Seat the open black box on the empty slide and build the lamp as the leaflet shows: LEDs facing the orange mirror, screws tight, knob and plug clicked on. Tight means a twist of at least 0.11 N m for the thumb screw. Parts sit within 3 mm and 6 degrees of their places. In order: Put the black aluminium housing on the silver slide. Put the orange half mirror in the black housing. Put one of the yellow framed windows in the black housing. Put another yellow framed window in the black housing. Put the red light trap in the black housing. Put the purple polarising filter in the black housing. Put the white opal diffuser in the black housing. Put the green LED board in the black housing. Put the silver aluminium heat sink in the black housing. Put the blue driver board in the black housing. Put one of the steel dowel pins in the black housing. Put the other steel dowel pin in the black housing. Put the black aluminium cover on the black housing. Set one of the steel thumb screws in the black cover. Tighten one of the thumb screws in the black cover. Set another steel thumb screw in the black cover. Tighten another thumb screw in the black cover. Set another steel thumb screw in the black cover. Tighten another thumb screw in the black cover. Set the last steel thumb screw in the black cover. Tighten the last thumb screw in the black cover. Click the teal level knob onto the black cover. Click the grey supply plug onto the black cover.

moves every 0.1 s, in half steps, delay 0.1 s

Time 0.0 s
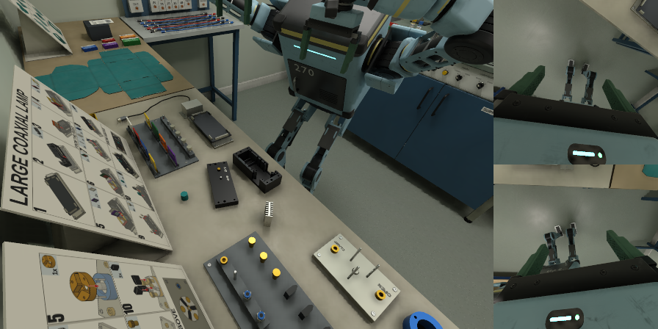C544 R494557476501600500423501564110e460539536 L556563409500600500423500564110e624532382

hold
B503502502
B512508506
B524516511
B536523516
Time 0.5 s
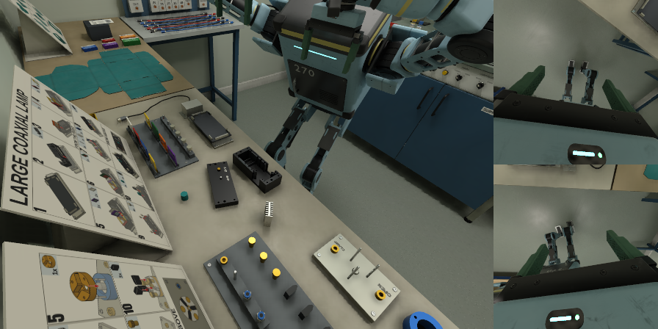C544 R494557475501600499423501564110e460539533 L556563408500600500423500564110e625532380

B544529521
B549532523
B550534524
B548533523
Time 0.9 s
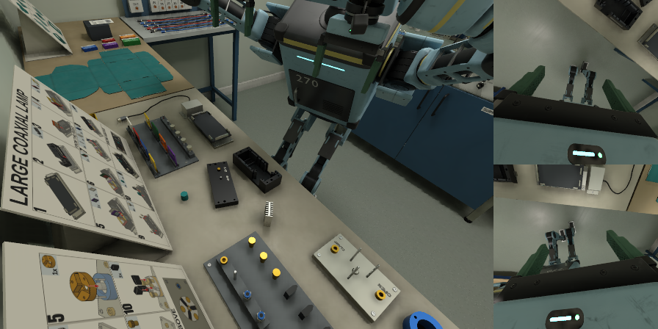C544 R494557442501600500419501558110e456539504 L561563380500600500419500558110e630532361

B543529521
B535523517
B525516512
B514509507
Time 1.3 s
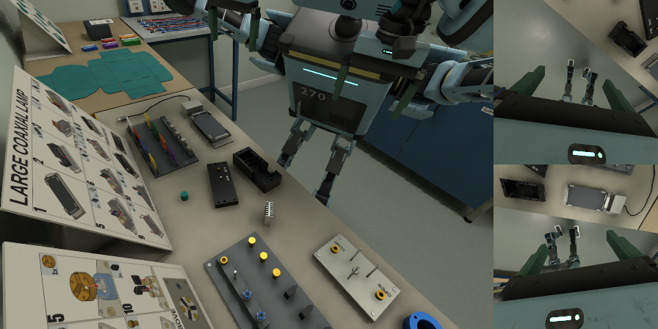C544 R496557415501600500415500553110e455539472 L566564356500600501415499553110e637532341

hold
hold
hold
hold
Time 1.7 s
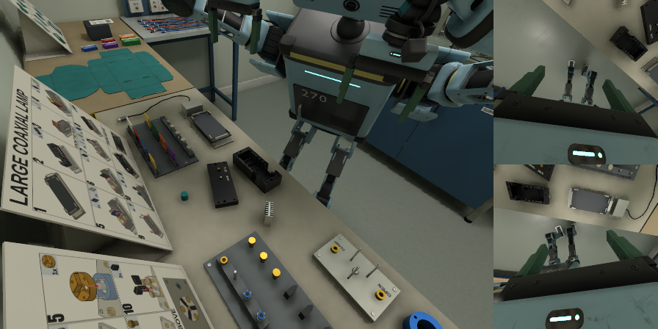C544 R497557413501600500415501553110e455539466 L567563355500600500415499553110e638532337

hold
hold
hold
hold
R509522479500524500466 L501512453
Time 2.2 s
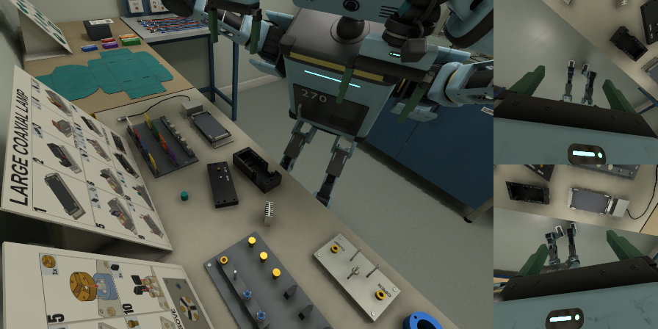C544 R497557412501600500415501553110e455539466 L567563354500600500415499553110e638532337

R517544458500550500500 L503522408
R520556447500558500500 L506528386
R519554448500558500500e507496473 L505526389
R519552452498558501500 L505526391e503524489
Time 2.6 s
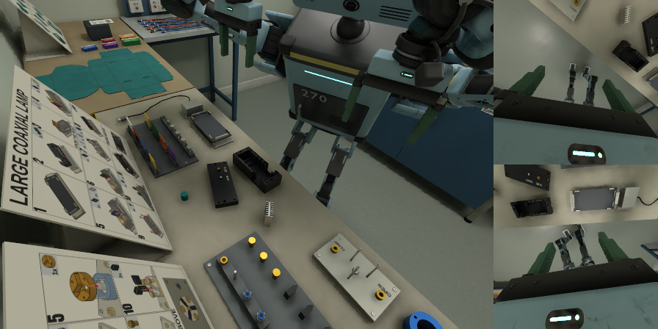C544 R499563407501600500430500571081e455539462 L567566342500600501415499553110e640538334

R519552452498560501500 L505526391e495518491
R521554451497558499500 L504526390e491518492
R520554450499558498500 L503528388
R518552451500558500500 L503526388497500499500
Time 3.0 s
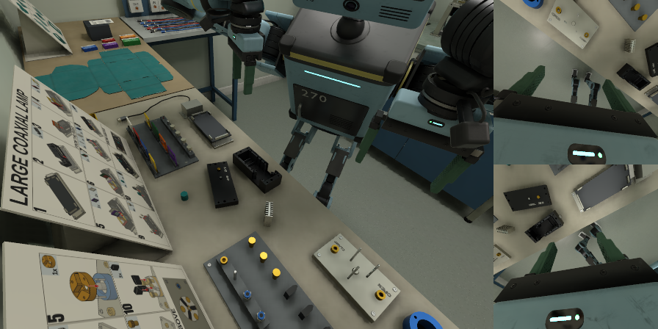C544 R504576395500600500472500596076e458538455 L569573315500600501415499553110e639543332

R518552451498560501500 L504526394
R521552451498560501500 L503518425
R521554451500558500500e519502457 L501510458
R521552451500558500500e522500458 L499504482
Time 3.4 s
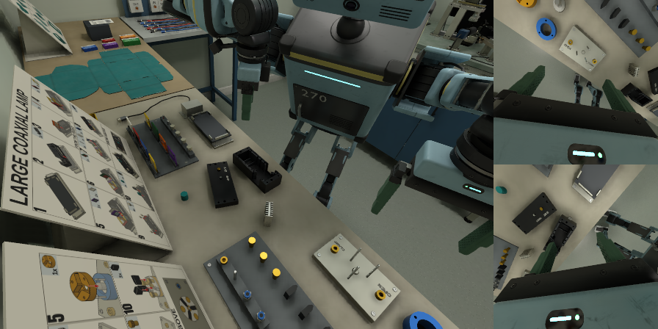C544 R507586385500600500511500599076e461539445 L570578296500600501415499552110e633547330

R519552452498558501500 L499502494
R519552452497558499500
R519554452497558499500
R518558455498552501500
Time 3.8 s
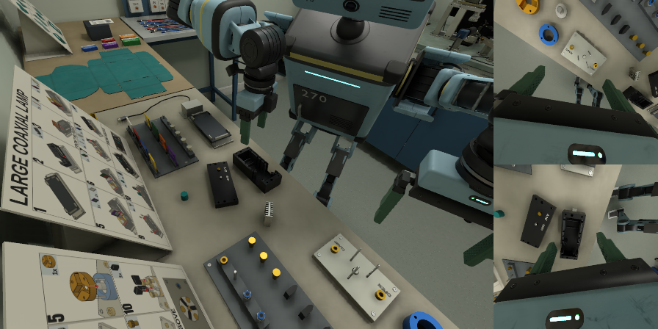C544 R512599373500600500556500583076e466540435 L570578292500600500415500553110e632547330

R516562463500544500500
R509550479500526500500e510512478
R500534493
R500514500
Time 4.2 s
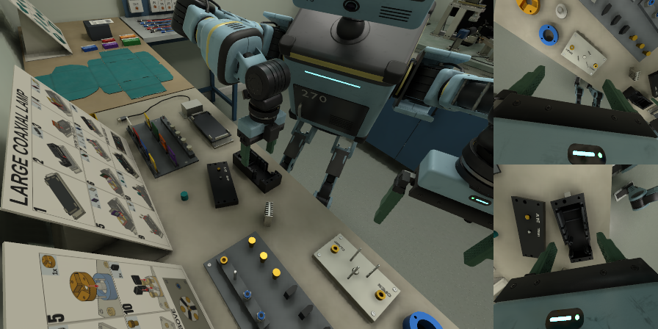C544 R516611366500600501579500561076e470544427 L570578292500600500415500553110e632547330

R501506502
hold
hold
hold
R501514502499500498500
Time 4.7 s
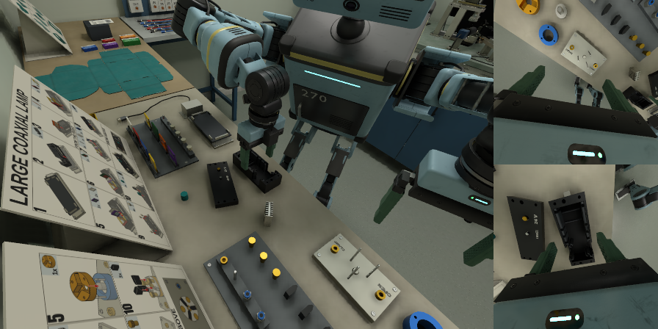C544 R515614366500600500579500561076e470545427 L570578292500600500415500553110e632547330

R502528503
R499536503
R500532500
R500524500
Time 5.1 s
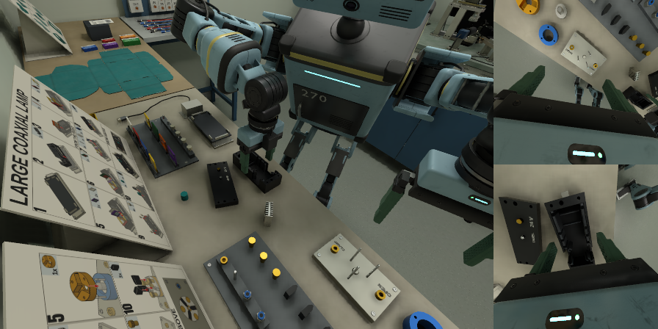C544 R516618366500600500579500561076e469547426 L570578292500600500415500553110e632547330

R500516500
hold
hold
hold
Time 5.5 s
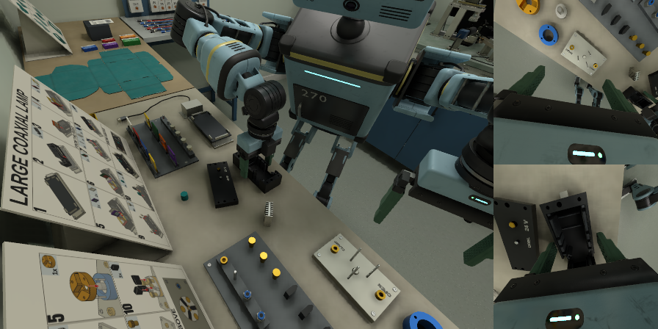C544 R516622366500600500579500561076e468549425 L570578292500600500415500553110e632547330

R500500500498500501460
R500500500498500501460
R500500500500500500460
R500500500500500500460
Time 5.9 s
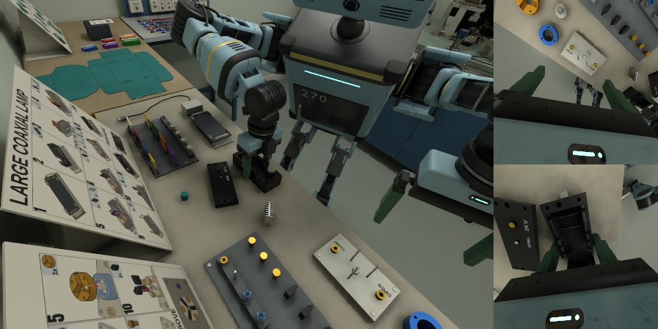C544 R516622366500600499579500561060e468549426 L570578292500600500415500553110e632547330

R500500500500500500490
R500500500500500500490
R500484500500500500490
R500458500
R499426503
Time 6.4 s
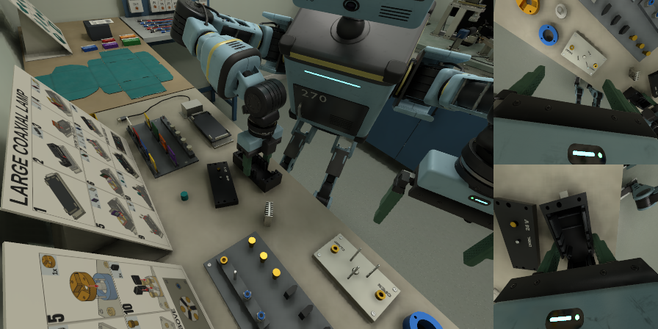C544 R516620366500600500579500561058e468549426 L570579292500600500415500553110e632547330

R496398509e505450525
R482400533e490450547
R465424568500502500500e468464576
R453452596e447498593
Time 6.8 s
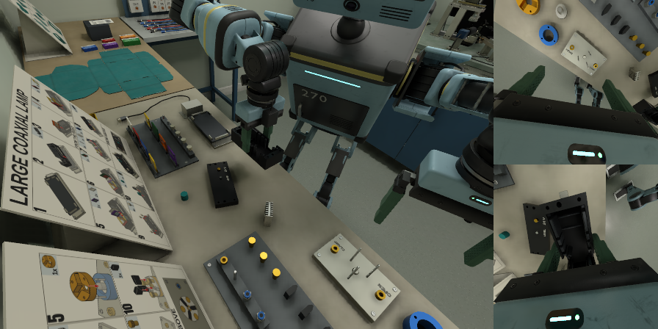C544 R513601371500600499579501561058e468540432 L570578292500600500415500553110e632547330

R446470607502502499500e440520601
R443486609502504499500e443532609 L500498500
R444496611e450544609
R445510612501502502500
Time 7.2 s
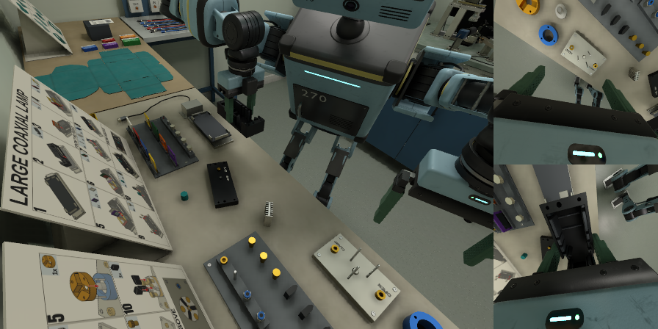C544 R501596394501600499581500559058e456542454 L570578292500600500415500553110e632547330

R444522611501502502500
R450540598502504499500
R460558576
R475560549
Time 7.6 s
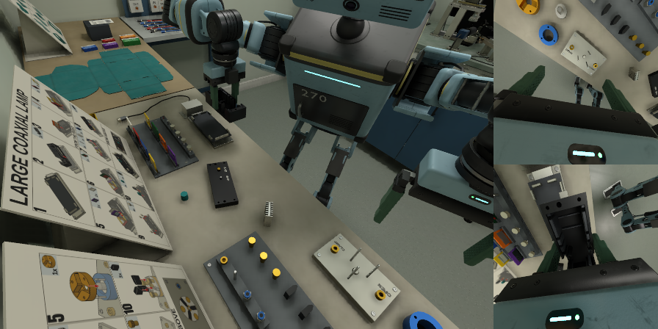C544 R490602416501600499582500557058e449553479 L570578292500600500415500553110e632547330

R491544521
R500524504
hold
R500500500
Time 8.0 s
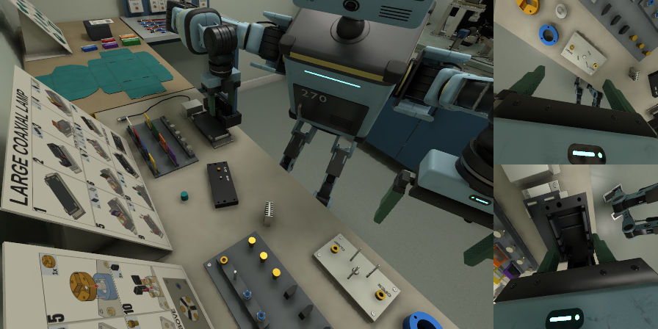C544 R488611420501600499582500557058e448560487 L570578292500600500415500553110e632547330

hold
hold
hold
R481502488
R462504478e501498497
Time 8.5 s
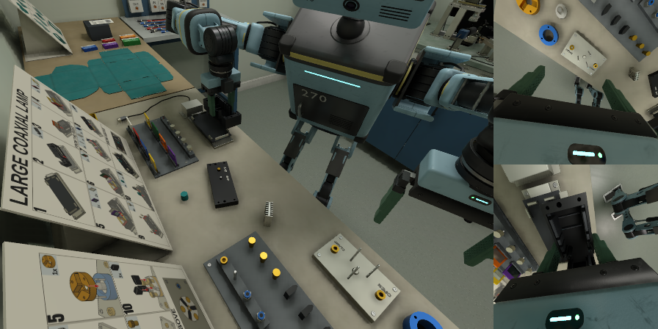C544 R488611420501600499582500557058e448560487 L570578292500600500415500553110e632547330

R455504473
R457504474
R474508483
R492510493
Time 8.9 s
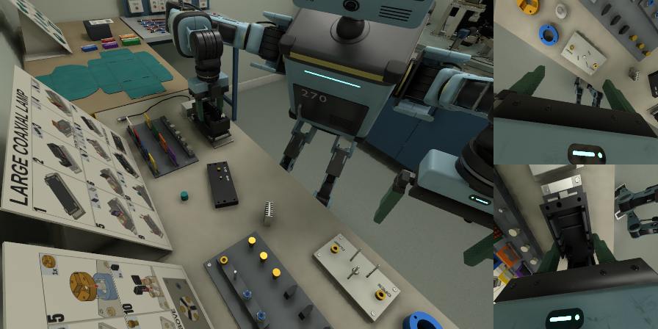C544 R478612414501600499582500557058e448561486 L570578292500600500415500553110e632547330

R500514500
R503516501
R502514499
R500510500
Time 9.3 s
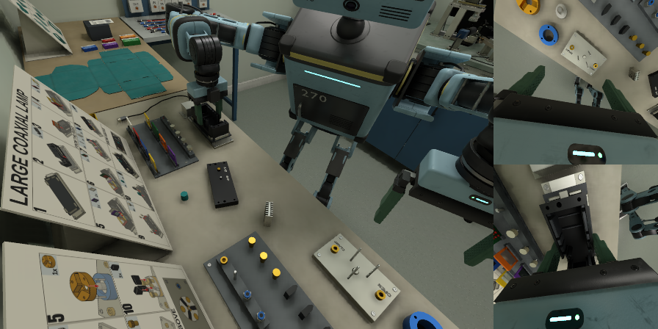C544 R478616414500600499582500557058e448562486 L570578292500600500415500553110e632547330

R498504501
hold
hold
hold
R501502502500500500518
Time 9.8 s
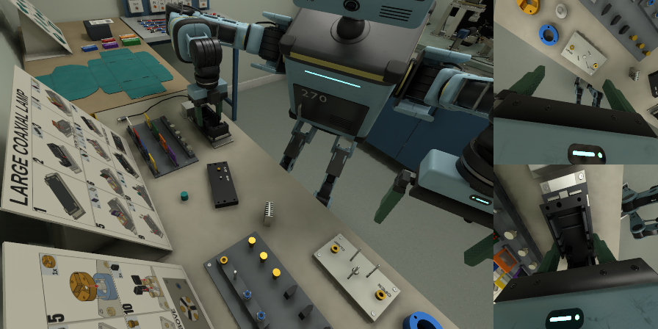C544 R478617414500600499582500557058e448562486 L570578292500600500415500553110e632547330

hold
R500502500
hold
R500484500
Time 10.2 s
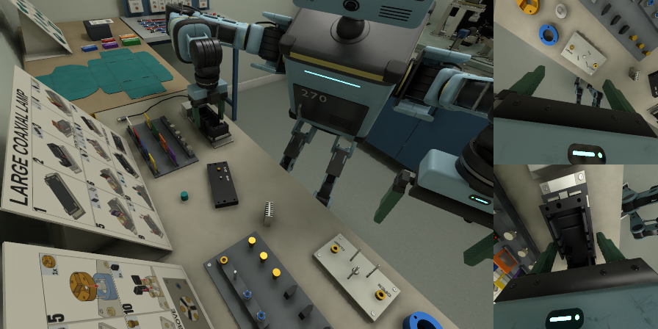C544 R478617414500600499582500557076e448563486 L570578292500600500415500553110e632547330

R500454500
R494442494500490500500
R481454483502472499500
R469474474502456499477e501488481
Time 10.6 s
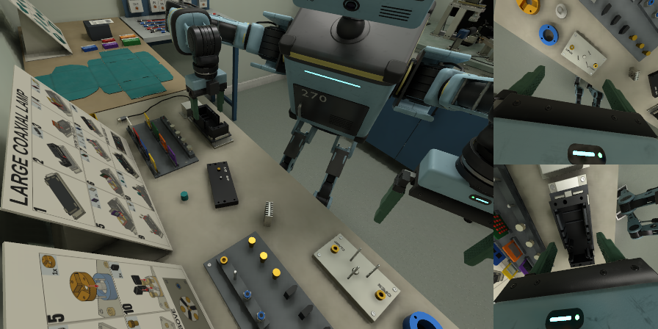C544 R477608413500600499579500562076e448560485 L570578292500600500415500553110e632547330

R462492469500446500500e501490481
R458502467500442500500
R457504465500440500500
R459504464501440502500
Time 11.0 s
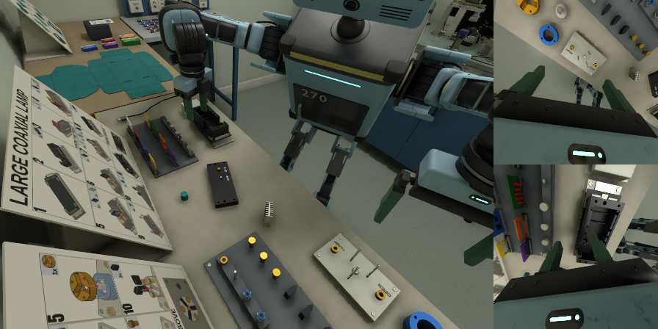C544 R469606406501600500548500588053e448559481 L570578292500600500415500553110e632547330

R459504464501440502500
R457506465500440500500
R458506467500440500500e501496474
R458504467501440502500
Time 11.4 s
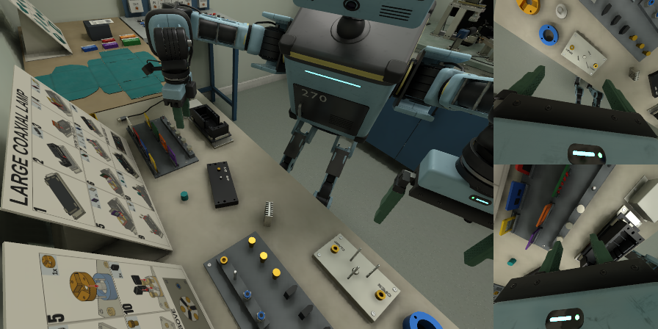C544 R460607398501600500505500600053e447560475 L570578292500600500415500553110e632547330

R459502464499440503500
R459504464498440501500
R457504465500440500500
R465504471500450500500
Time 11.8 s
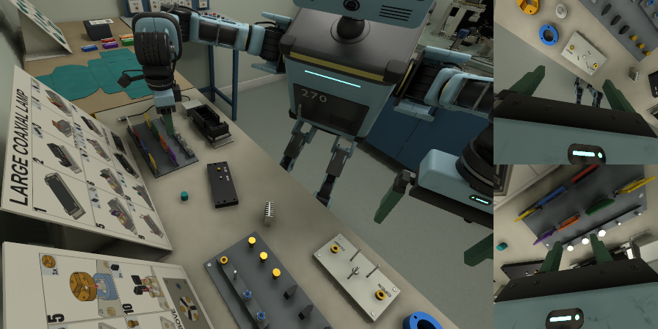C544 R452608392500600500467500594053e448560469 L570578292500600500415500553110e632547330

R478502482500468500500
R489502493500484500500
R496500498
hold
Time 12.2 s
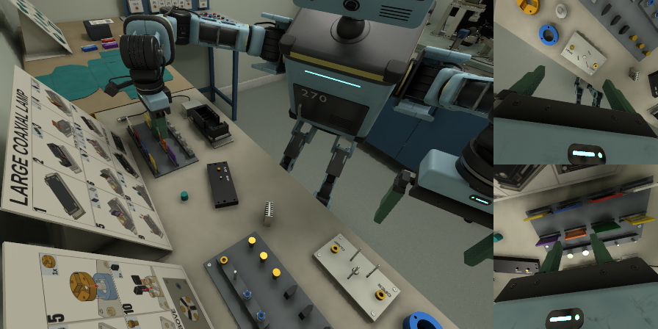C544 R446609387500600500443500582053e448560465 L570578292500600500415500553110e632547330

hold
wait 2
R500514500498500501500
R499528498
R499532498
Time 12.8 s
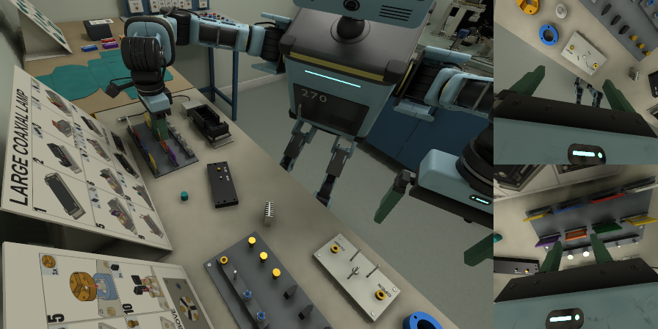C544 R446611387500600500443500582053e448561465 L570578292500600500415500553110e632547330

R500526500
R500518500
R500510500500500500460
R500506500500500500460
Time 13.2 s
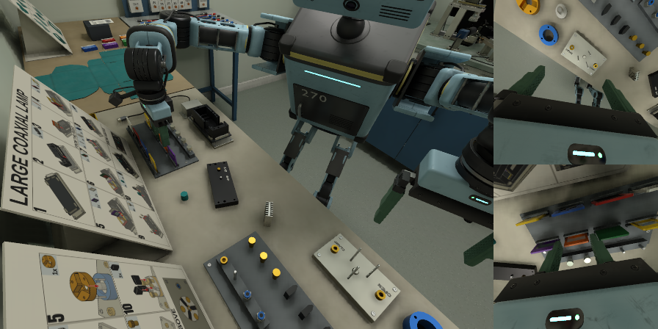C544 R446616387500600500443500582053e448563465 L570578292500600500415500553110e632547330

R500502500500500500460
R500502500500500500490
R500498500500500500490
R500478500500500500490e503482501
R501452502e503476498
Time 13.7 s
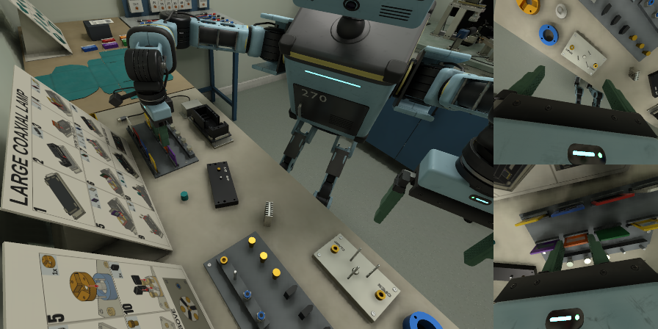C544 R446616387500600500443500582045e448563465 L570578292500600500415500553110e632547330

R506422503500496500500e505470497
R516410507500490500500e506468499
R540432521500476500500e503474514
R568466537502458499500
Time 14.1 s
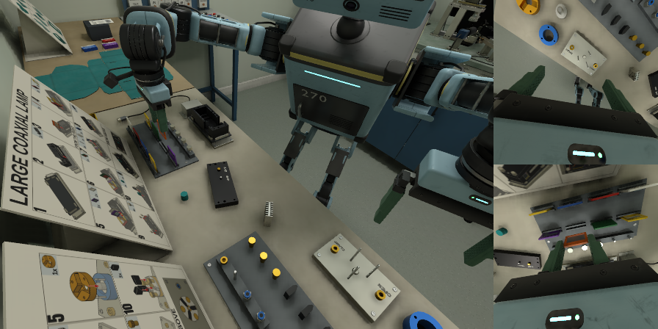C544 R448601388499600499440500580045e449557465 L570578292500600500415500553110e632547330

R582484547503448501500
R588488549500446500500
R590490548500446500500
R588492549502446499500
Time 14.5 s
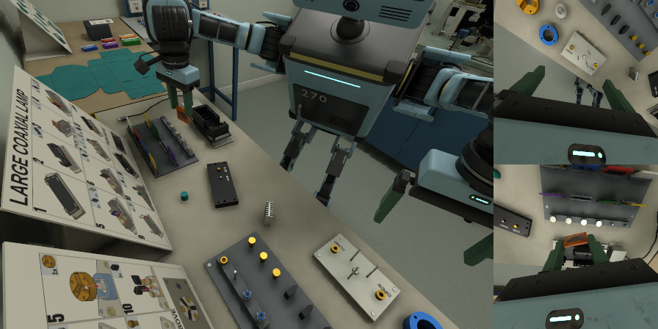C544 R462596396499600500419499559045e448556472 L570578292500600500415500553110e632547330

R580500544502450499500e500496516
R568510537502458499500e500498512
R541520523502474499500e500500507
R516524507
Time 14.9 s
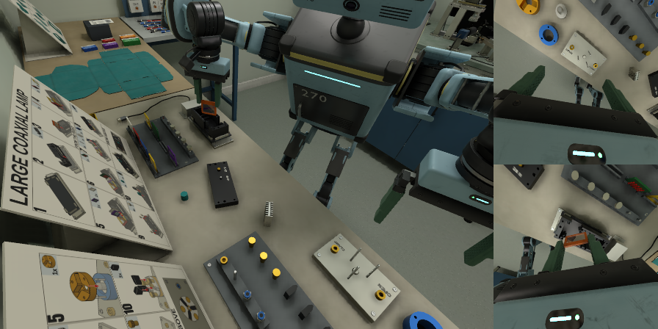C544 R481595406498600499402499521045e448555475 L570578292500600500415500553110e632547330

R502516499
hold
hold
hold
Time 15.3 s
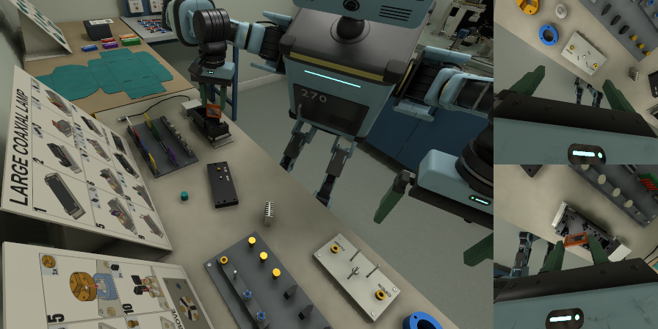C544 R483599407499600500401499517045e448556476 L570578292500600500415500553110e632547330

hold
R499512498499500498500
R499522498
R497524499499500498500
R498522501
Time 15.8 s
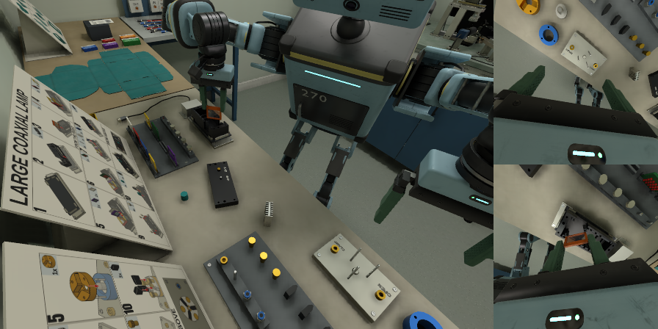C544 R483600407500600499401500517045e448557476 L570578292500600500415500553110e632547330

R500524500
R502526499
R500528500
R500526500
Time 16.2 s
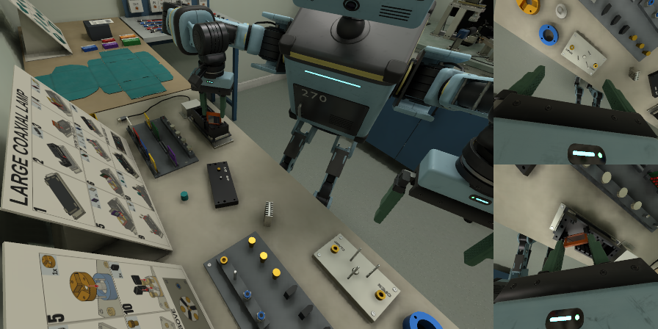C544 R483605407500600499401500517045e447560476 L570578292500600500415500553110e632547330

R500520500
R500512500
R500506500
hold
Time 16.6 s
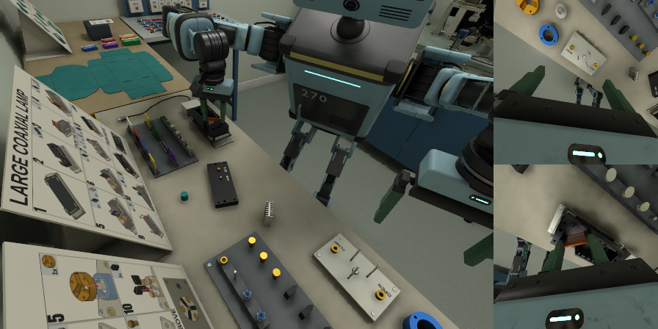C544 R483610407500600499401500517045e447562477 L570578292500600500415500553110e632547330

hold
R500502500500500500510
R500502500500500500508
hold
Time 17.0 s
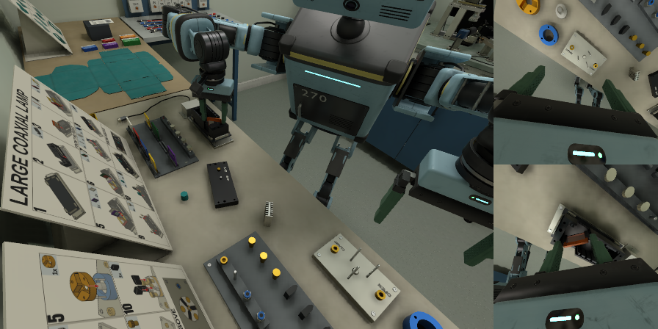C544 R483611407500600499402500517055e447562477 L570578292500600500415500553110e632547330

hold
R500484500
R500454500
R479450503500510500493
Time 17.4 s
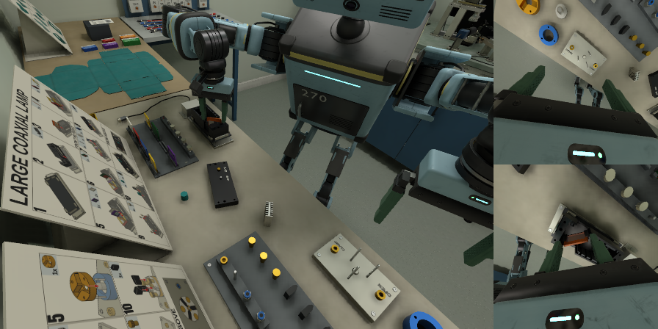C544 R483608407500600499402500517053e447561477 L570578292500600500415500553110e632547330

R440478509500526500500e502498531
R413504513502536499500e500510544
R404510513500538500500e501516541
R404512513500540500500e501514538
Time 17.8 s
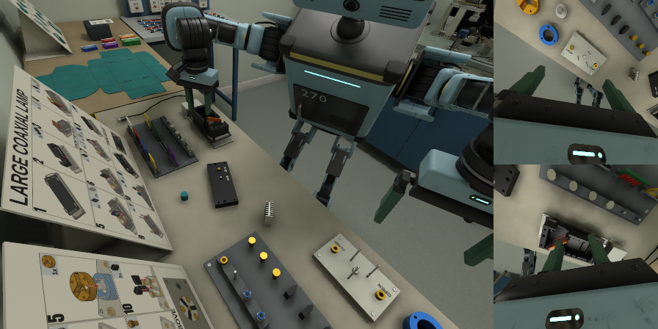C544 R472604409500600499406501533046e448561482 L570578292500600500415500553110e632547330

R405512515500540500500
R405510515501540502500
R405510515501540502500
R406510512500540500500
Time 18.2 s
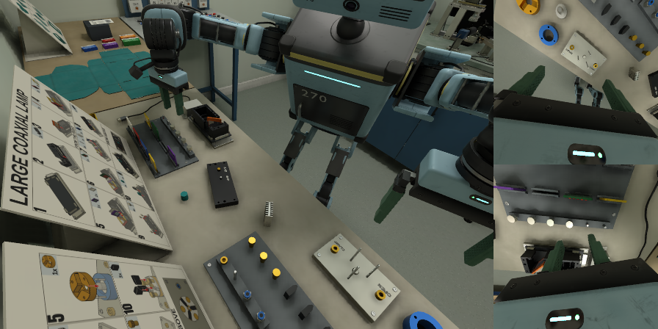C544 R449607412500600499422500562046e448564489 L570578292500600500415500553110e632547330

R406510512500538500500
R421508511501532502500
R449504508501522502500
R474502503501512502500
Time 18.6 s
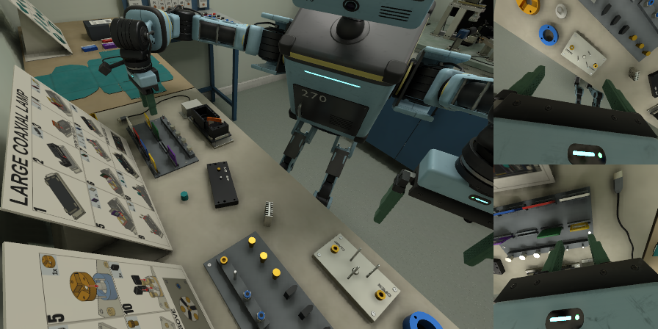C544 R430608414500600500440500580046e448565489 L570578292500600500415500553110e632547330

hold
hold
R500500500
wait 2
R500514500
